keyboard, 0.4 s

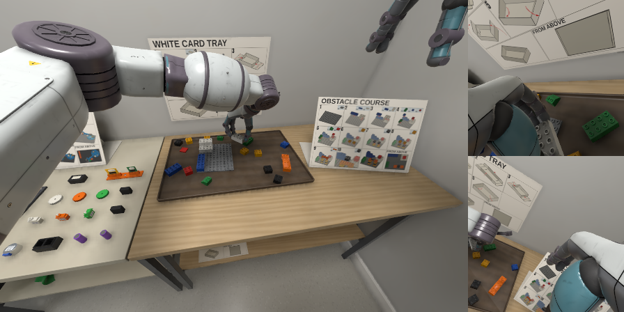R 310 39 346, 0 100 0, 3 0 100, 119, tips 21 -14 152, 30 130 154, 6 130 155. L 24 402 606, 1 100 1, 78 0 -63, 58, tips 21 -19 153, 30 -97 155, 5 -97 154. Base. Head 2 41. Camera 507, 0 66 75, 100 0 0

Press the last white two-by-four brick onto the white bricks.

L> a70 s2 q19 x15
